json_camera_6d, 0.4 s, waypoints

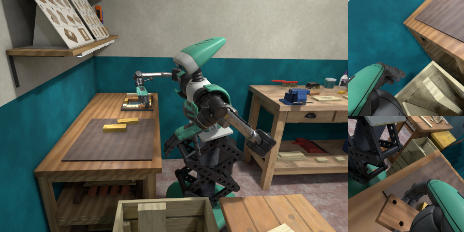R -210 -80 1634, -2 92 39, 44 35 -82, 50, tips 15 14 124, 23 79 125, 7 79 125, -10 42 56, -22 42 51. L 35 137 851, -4 92 38, 100 7 -6, 96, tips 15 12 123, 21 -106 124, 4 -106 125, -13 -107 122, -28 -104 102. Base. Camera 649, 3 -92 -38
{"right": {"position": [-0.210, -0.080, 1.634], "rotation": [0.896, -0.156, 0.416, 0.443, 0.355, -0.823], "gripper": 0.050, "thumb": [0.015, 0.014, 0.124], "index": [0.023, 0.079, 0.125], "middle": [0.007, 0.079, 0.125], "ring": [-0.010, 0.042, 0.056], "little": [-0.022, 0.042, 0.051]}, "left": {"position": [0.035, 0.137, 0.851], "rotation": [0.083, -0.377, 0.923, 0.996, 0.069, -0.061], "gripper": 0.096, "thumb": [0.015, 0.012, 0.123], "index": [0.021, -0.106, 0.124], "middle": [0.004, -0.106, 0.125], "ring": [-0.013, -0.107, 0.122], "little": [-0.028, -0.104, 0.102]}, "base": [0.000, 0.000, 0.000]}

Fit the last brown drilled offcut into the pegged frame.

{"right": {"position": [-0.219, -0.101, 1.685], "rotation": [0.989, 0.075, -0.125, -0.144, 0.385, -0.911], "gripper": 0.035, "thumb": [0.016, 0.033, 0.121], "index": [0.022, 0.068, 0.124], "middle": [0.006, 0.070, 0.123], "ring": [-0.011, 0.042, 0.057], "little": [-0.021, 0.041, 0.052]}, "left": {"position": [0.035, 0.137, 0.851], "rotation": [0.083, -0.377, 0.923, 0.996, 0.069, -0.061], "gripper": 0.096, "thumb": [0.015, 0.012, 0.123], "index": [0.021, -0.106, 0.124], "middle": [0.004, -0.106, 0.125], "ring": [-0.013, -0.107, 0.122], "little": [-0.028, -0.104, 0.102]}, "base": [0.000, 0.000, 0.000]}
